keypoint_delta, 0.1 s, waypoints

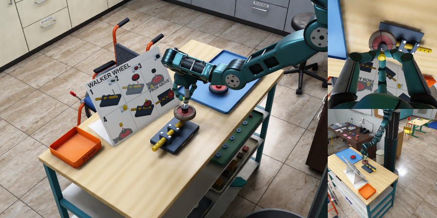R 67 1034 1297, 0 100 0, -81 0 -59, 13, tips 0 -16 152, 12 7 152, -13 7 152. Base. Camera 1201, -1 64 77, 100 2 0

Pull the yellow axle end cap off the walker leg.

R513481502488500493510500506t500516492i480489487m521487486
